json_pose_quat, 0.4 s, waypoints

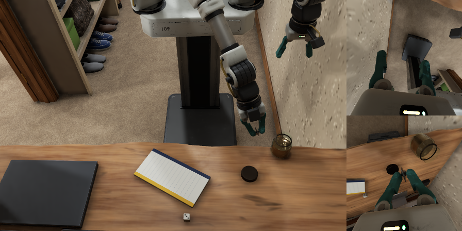R 531 187 859, 31 30 -90, -21 95 24, 10. L 350 298 1003, 0 0 -100, 0 -100 0, 72. Camera 1083 35 1590, -64 -11 -76, -7 99 -9
{"right": {"position": [0.531, 0.187, 0.859], "rotation": [0.172, -0.083, 0.972, 0.137], "gripper": 0.010}, "left": {"position": [0.350, 0.298, 1.003], "rotation": [0.002, 1.000, 0.000, -0.001], "gripper": 0.072}}

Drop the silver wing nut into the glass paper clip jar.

{"right": {"position": [0.527, 0.263, 0.859], "rotation": [0.182, -0.099, 0.968, 0.144], "gripper": 0.000}, "left": {"position": [0.351, 0.299, 1.003], "rotation": [0.000, 1.000, 0.000, -0.001]}}
